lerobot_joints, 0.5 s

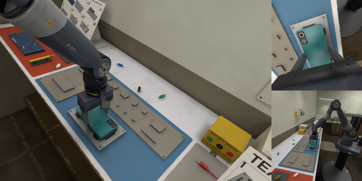R joints 53 48 92 0 40 -86, 327 -353 39, 0 1 -100, -54 84 1, 77. Torso joints 544. Base. Camera -75 -350 522, 72 -24 -65, -20 -97 14
{"j1.pos": 52.9, "j2.pos": 48.0, "j3.pos": 92.0, "j4.pos": -0.1, "j5.pos": 40.4, "j6.pos": -85.7, "grip.pos": 70, "t1.pos": 544.1, "forward.pos": 0.0, "left.pos": 0.0, "turn_left.pos": 0.0}

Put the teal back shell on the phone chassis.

{"j1.pos": 52.8, "j2.pos": 49.1, "j3.pos": 92.4, "j4.pos": 0.0, "j5.pos": 38.4, "j6.pos": -85.6, "grip.pos": 66, "t1.pos": 544.1, "forward.pos": -0.1, "left.pos": 0.1, "turn_left.pos": 0.0}
